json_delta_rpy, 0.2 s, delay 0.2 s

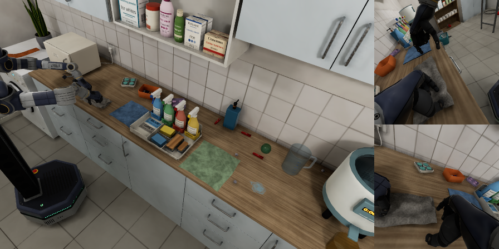R 538 -15 73, 0 24 -97, 100 5 2, 43, tips 15 7 124, 15 87 126, 6 43 74, -10 40 66, -21 39 60. L 492 146 20, -14 -9 -99, -50 87 -1, 11, tips 15 -29 124, 16 -66 125, 6 -44 68, -10 -41 60, -21 -40 55. Base. Camera 334 -1471 1197, 41 58 -70, 85 -52 7

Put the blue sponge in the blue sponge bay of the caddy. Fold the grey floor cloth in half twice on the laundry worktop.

{"left": {"position": {"x": 0.3, "y": 0.4, "z": 17.5}, "grip": 0.13, "thumb": {"thumb_x": -0.1, "thumb_y": 2.5, "thumb_z": 0.0}, "index": {"index_x": -0.5, "index_y": -2.0, "index_z": 0.0}, "ring": {"ring_x": 0.1, "ring_y": 0.4, "ring_z": 1.3}, "little": {"little_x": -0.1, "little_y": 0.2, "little_z": 1.0}}}
